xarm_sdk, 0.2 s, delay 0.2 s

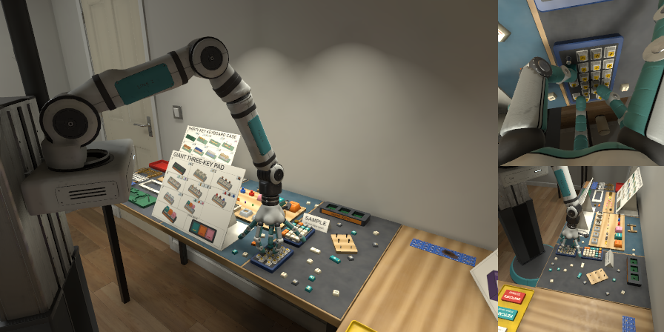R 562 31 39, -7 -16 -98, -43 -88 18, 45, tips 0 -23 141, 113 -36 129, 20 27 147, -20 27 147, -108 -35 134. Base. Camera 256 -787 644, 26 90 -34, 96 -29 -2
arm.set_servo_cartesian([562.3, 31.4, 39.0, 169.9, -0.6, -26.0])
arm.set_gripper_position(240)
arm.move_thumb(0.0, -23.3, 141.1)
arm.move_index(112.5, -36.3, 129.1)
arm.move_middle(20.1, 27.4, 146.6)
arm.move_ring(-19.9, 27.3, 146.8)
arm.move_little(-108.0, -35.2, 133.5)
base.move(0.0, 0.0, 0.0)

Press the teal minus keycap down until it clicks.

arm.set_servo_cartesian([558.3, 20.9, 59.0, 168.5, -0.1, -26.0])
arm.set_gripper_position(374)
arm.move_thumb(0.0, -60.7, 151.2)
arm.move_index(112.6, -36.3, 129.0)
arm.move_middle(20.2, 27.5, 146.6)
arm.move_ring(-20.0, 27.3, 146.7)
arm.move_little(-111.8, -36.4, 129.7)
base.move(-0.1, -0.2, 0.0)
